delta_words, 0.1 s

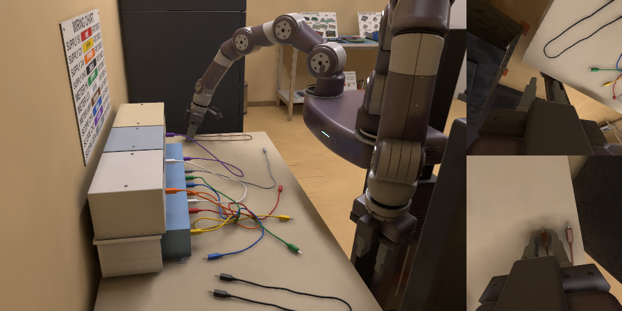R -176 595 1433, -31 95 -3, -9 0 100, 30. L 266 458 540, 7 98 19, -55 -12 82, 32. Base. Camera 1415, 1 43 90, 100 -1 0

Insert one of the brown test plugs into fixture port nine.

R left 1 down 3 tipaway 0 L right 0 tipaway 0
